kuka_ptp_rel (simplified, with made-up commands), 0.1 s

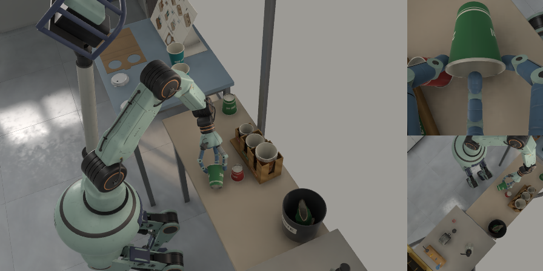R joints -34 31 114 -50 59 -56, 366 96 43, 9 -64 -77, -61 57 -55, 46, tips 0 -44 146, 37 23 147, 5 -3 135. Torso joints 148. Base. Camera 249 -868 1437, 5 63 -77, 99 -15 -6

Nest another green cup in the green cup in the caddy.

PTP_REL {A1 0.51, A2 -3.32, A3 0.42, A4 1.49, A5 -0.03, A6 1.85}
GRIP(31.5)
